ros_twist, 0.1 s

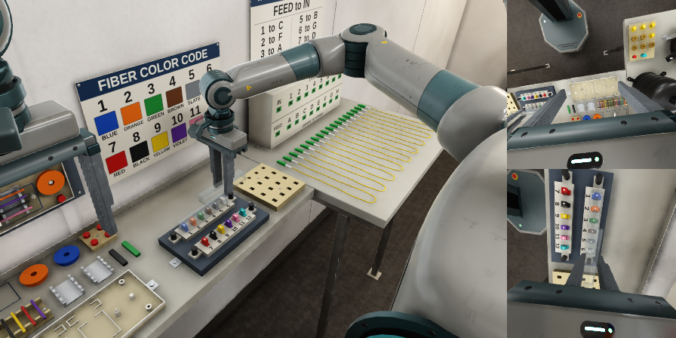R 632 -181 80, 1 0 -100, 100 -1 1, 28. L 453 260 316, 0 0 -100, 0 100 0, 128. Base. Camera 98 319 627, 54 -63 -56, -76 -65 0

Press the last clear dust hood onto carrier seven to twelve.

right_twist: {linear: {x: -0.149, y: 0.151, z: 0.002}, angular: {x: 0.01, y: 0.00, z: 0.05}}
right_gripper: {position: 0.018}
left_twist: {linear: {x: 0.000, y: 0.000, z: 0.000}, angular: {x: 0.00, y: 0.00, z: 0.00}}
left_gripper: {position: 0.128}
cmd_vel: {linear: {x: 0.000, y: 0.000}, angular: {z: 0.00}}
